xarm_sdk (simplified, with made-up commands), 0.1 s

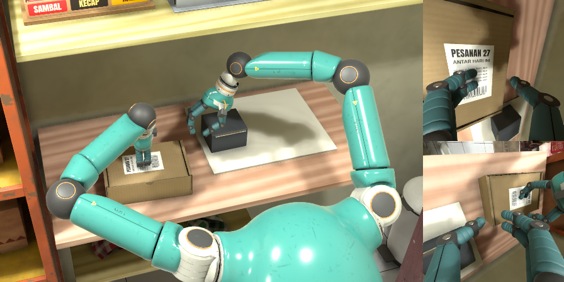R 532 71 1046, 4 46 -89, 17 87 46, 27, tips 0 -23 145, 12 21 146, -12 21 146. L 574 238 980, 45 -5 -89, 88 -11 45, 56, tips 0 38 146, 12 -36 146, -12 -35 146. Base. Camera -741 518 2194, 70 -27 -66, -34 -94 2
right.set_servo_cartesian([531.9, 70.8, 1046.5, 152.6, -2.2, 170.3])
right.set_gripper_position(184)
right.move_thumb(0.0, -23.1, 145.2)
right.move_index(11.5, 21.3, 146.2)
right.move_middle(-11.5, 21.4, 146.4)
left.set_servo_cartesian([574.3, 238.0, 980.0, 153.0, 0.0, 83.1])
left.set_gripper_position(381)
left.move_thumb(0.0, 38.0, 145.6)
left.move_index(11.5, -36.1, 145.8)
left.move_middle(-11.5, -35.1, 146.0)
base.move(0.0, 0.0, 0.0)

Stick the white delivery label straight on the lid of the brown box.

right.set_servo_cartesian([532.2, 71.3, 1046.2, 152.6, -2.3, 170.3])
right.set_gripper_position(187)
right.move_thumb(0.0, -23.3, 145.9)
right.move_index(11.5, 21.3, 146.6)
right.move_middle(-11.5, 21.2, 147.0)
left.set_servo_cartesian([574.3, 226.8, 989.0, 152.7, 0.1, 83.1])
left.set_gripper_position(389)
left.move_thumb(0.0, 37.7, 145.6)
left.move_index(11.5, -38.1, 147.8)
left.move_middle(-11.5, -35.5, 146.8)
